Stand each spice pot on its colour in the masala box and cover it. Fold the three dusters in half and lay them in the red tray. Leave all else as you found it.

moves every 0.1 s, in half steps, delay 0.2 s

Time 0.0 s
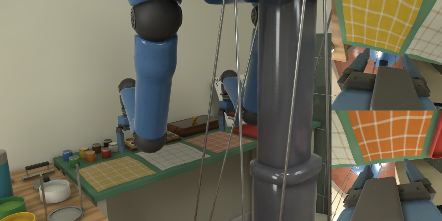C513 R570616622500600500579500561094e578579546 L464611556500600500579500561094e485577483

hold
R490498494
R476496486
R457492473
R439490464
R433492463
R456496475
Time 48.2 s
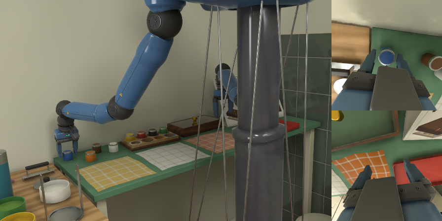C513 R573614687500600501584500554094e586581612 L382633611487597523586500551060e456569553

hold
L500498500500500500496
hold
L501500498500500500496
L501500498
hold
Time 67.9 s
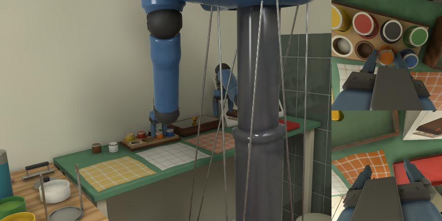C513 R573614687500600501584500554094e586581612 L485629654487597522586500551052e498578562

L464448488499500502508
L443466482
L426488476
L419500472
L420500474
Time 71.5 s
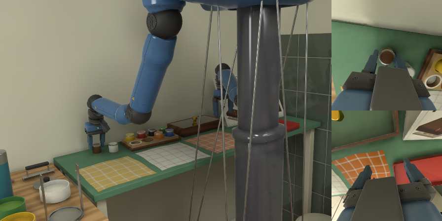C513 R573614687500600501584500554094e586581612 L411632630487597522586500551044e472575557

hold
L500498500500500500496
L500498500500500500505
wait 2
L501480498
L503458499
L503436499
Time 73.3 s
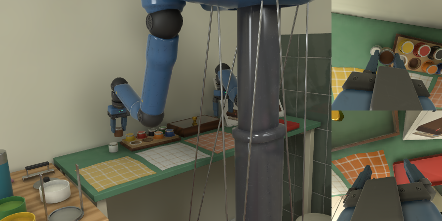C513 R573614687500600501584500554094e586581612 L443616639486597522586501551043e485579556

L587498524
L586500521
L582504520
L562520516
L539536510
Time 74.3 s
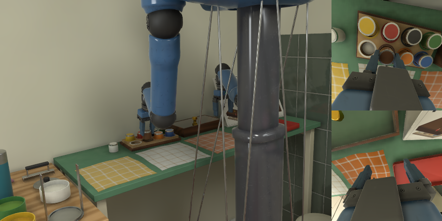C513 R573614687500600501584500554094e586581612 L472624646487597522586500551043e494580556

hold
L500500500
L499504502
L499506502
L500508500
L501510498
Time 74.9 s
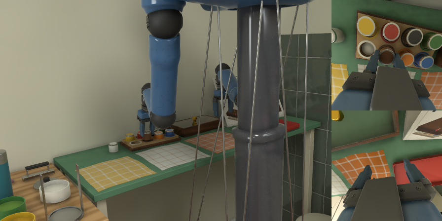C513 R573614687500600501584500554094e586581612 L471625647487597522586500551043e494580556

L501512498
L500510500
L500510500
L500510500
hold
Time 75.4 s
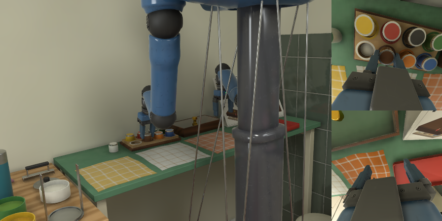C513 R573614687500600501584500554094e586581612 L471628647486597522586500551043e494580556

hold
L501500498500500500510
L501500498500500500509
hold
hold
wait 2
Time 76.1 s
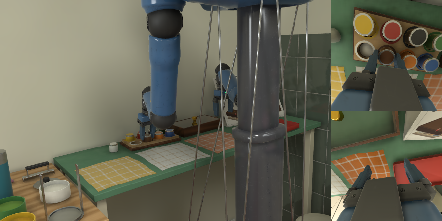C513 R573614687500600501584500554094e586581612 L471629646486597522586500551052e494580555

L500480500
L496460499500500500508
L480450491
L459452483
L438470476
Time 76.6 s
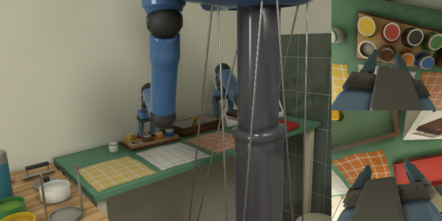C513 R573614687500600501584500554094e586581612 L470622646486597522586500551053e494580556

L423490471
L418500467
L418500467
L418500467500500500500
L420502468
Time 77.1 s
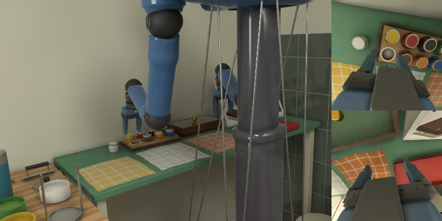C513 R573614687500600501584500554094e586581612 L450618638487597522586500551060e488580553

L426514470
L435528475
L461546485
L487556494
L501550498
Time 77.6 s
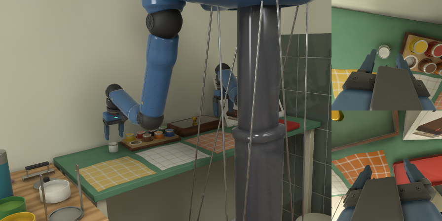C513 R573614687500600501584500554094e586581612 L431624631487597522586500551060e482580552

L500534500
L500516500
hold
hold
L502500501500500500496
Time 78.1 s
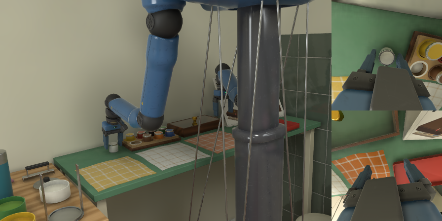C513 R573614687500600501584500554094e586581612 L431633631487597522586500551060e483580551

hold
L500500500500500500496
L500498500500500500496
L500498500500500500496
hold
L501500498500500500496
hold
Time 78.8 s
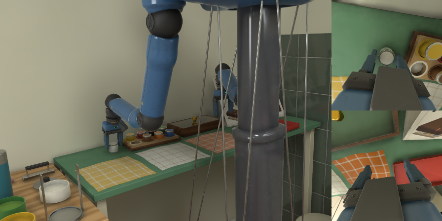C513 R573614687500600501584500554094e586581612 L431633631487597522586500551056e483580551

L500500500500500500496
hold
L500498500500500500496
L500498500500500500496
L500500500500500500496
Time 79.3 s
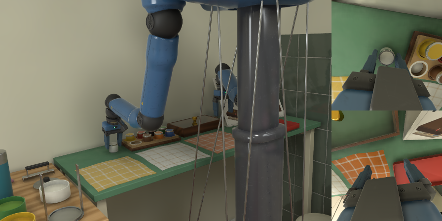C513 R573614687500600501584500554094e586581612 L431633631487597522586500551048e483580551

L500500500500500500496
L500500500500500500496
hold
L500500500500500500496
hold
L500500500500500500505
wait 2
L501482498
L501462498
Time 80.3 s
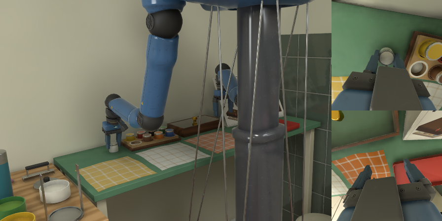C513 R573614687500600501584500554094e586581612 L431633631487597522586500551043e483580551

L500442500
L504430501
L525440508
L549460516
L567480520
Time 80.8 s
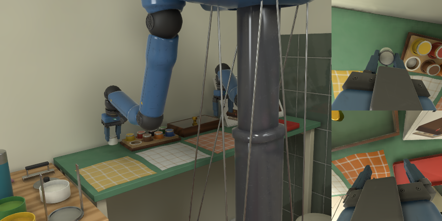C513 R573614687500600501584500554094e586581612 L432619631487597522586500551043e483579552

L575494522
L575500522
L573506522
L554522515
L530538510
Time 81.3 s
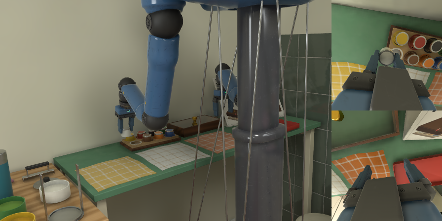C513 R573614687500600501584500554094e586581612 L451616637487597522586500551043e489580553

L511538504
L502530501
L500516500
hold
hold
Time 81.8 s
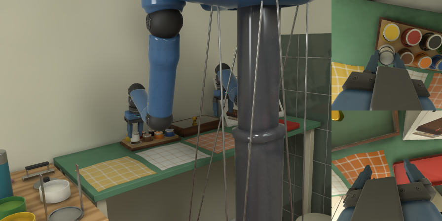C513 R573614687500600501584500554094e586581612 L457625639487597522586500551043e491581551

L501500498
L503502499
L503504499
L503508499
L503510499
L500510500
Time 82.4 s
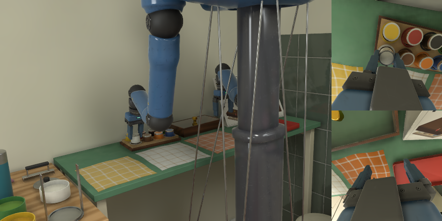C513 R573614687500600501584500554094e586581612 L458625639487597522586500551043e491581551

L500510500
L500510500
L500510500
L500508500
hold
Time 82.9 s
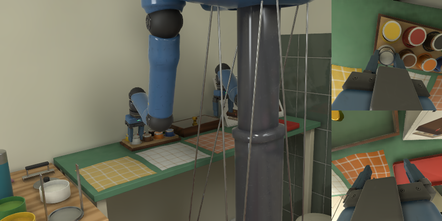C513 R573614687500600501584500554094e586581612 L458629639487597522586500551043e491581551

hold
L501502498500500500510
L501502498500500500509
hold
hold
hold
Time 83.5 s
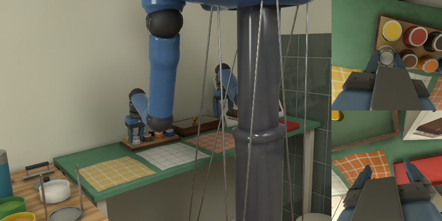C513 R573614687500600501584500554094e586581612 L458629639487597522586500551043e491581550

hold
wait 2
R488500505500500500460 L500478500
R474500508500498500460 L500458500
R460500514500498500460 L496448494500502500500
R450502519498498499460 L491446489500508500500
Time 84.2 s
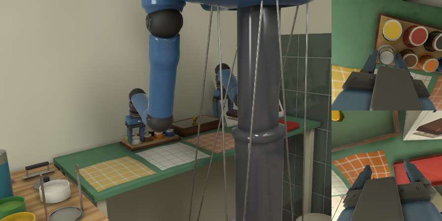C513 R572614688500600501584500554094e585580613 L458626638487597522586500551052e491581551

R457500516498498499469 L487462483500518500500
R472500510 L484482478500526500500
R478500510 L484494472500530500500
R478502510 L482498471500532500500
R478502510 L482498471500530500500
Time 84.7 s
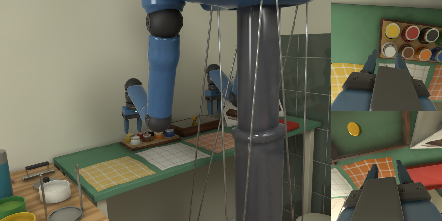C513 R561614692501600500583500556046e581578618 L455617634490597524593500537052e490582548

R475502511 L480500470500530500500
R475502513 L480500470498530499500
R475502513 L480498470498530499500
R474502510 L480498470500532500500
R474502510502498501500 L480500470500532500500
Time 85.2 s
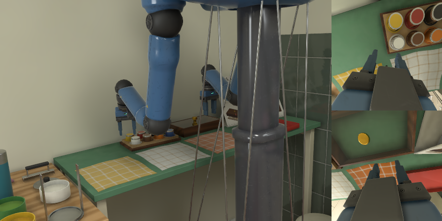C513 R555615695500600500583500555046e578576622 L449616626498597526600500508052e488583544

R475502511 L481498469499530502500
R475502511 L481498469499530502500
R475502511 L480498470500530500500
R475502513 L480498470500530500500
R473502512 L480498470500530500500
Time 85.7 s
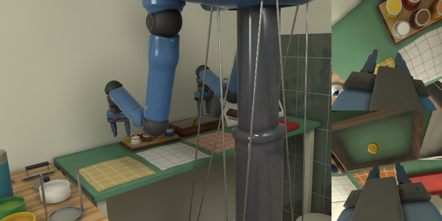C513 R548616698500600500583499556046e575574625 L444616618505597525598500478052e486583542

R474502510 L481500469500532500500
R475502513499498502500 L481500469500532500500
R475502513 L480498470500530500500
R478502510500500500500 L481498473499526502500
R480500508 L485498476497522501500
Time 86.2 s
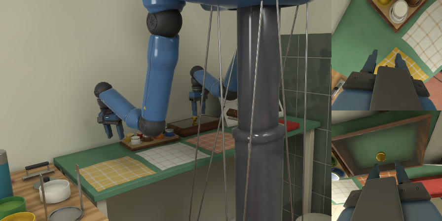C513 R540617701500600500582500557046e571570629 L439616609513596523587500450052e483583541

R486500506 L489498482498518499500
R490500505 L494498487500512500500
R495500503 L496500492500506500500
L499500497500502500500
hold
